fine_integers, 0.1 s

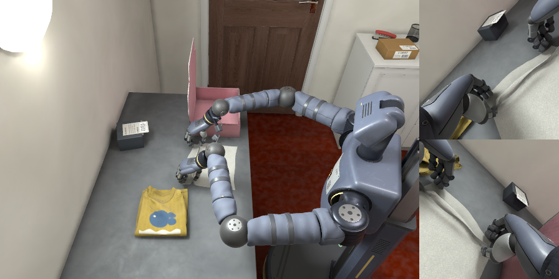R 702 -84 824, 0 0 -100, 88 47 1, 26, tips 15 27 124, 21 68 125, 4 68 125, -13 68 121, -28 70 110. L 646 102 826, 0 0 -100, -99 -15 0, 26, tips 15 -26 124, 21 -68 125, 4 -68 125, -13 -68 122, -28 -70 109. Base. Camera 255 853 1879, 27 -66 -70, -92 -39 1
70190,-8364,82422,16153,26924,85,2573,1472,2690,12421,2094,6751,12523,370,6775,12507,-1283,6795,12141,-2784,7006,10952,64555,10240,82577,23790,-20472,16,2620,1486,-2639,12428,2090,-6761,12513,375,-6756,12527,-1255,-6782,12157,-2781,-6995,10939,0,0,0

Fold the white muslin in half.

70468,-8254,82576,16144,26922,76,3161,1476,2355,12424,2093,6988,12521,370,7087,12507,-1282,7076,12139,-2786,7300,10952,64888,10293,82636,23776,-20458,-145,3156,1489,-2350,12431,2091,-7074,12513,376,-7052,12527,-1254,-7064,12156,-2781,-7282,10939,1,0,-1
